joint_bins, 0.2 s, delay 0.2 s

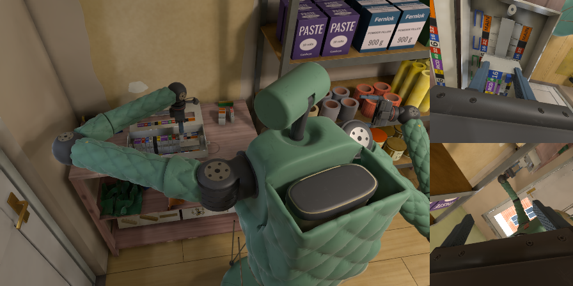R joints -47 29 68 134 -30 76 -132, 281 -517 272, 50 86 5, -31 23 -92, 110. L joints 89 53 -94 122 87 -86 -35, 644 199 133, 1 0 -100, -97 24 -1, 44. Torso joints 692. Base. Camera -461 454 1139, 66 -26 -71, -38 -92 -2

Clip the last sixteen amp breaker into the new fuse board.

128 127 127 128 128 128 127 255 123 128 126 127 122 132 128 73 130 128 128 128
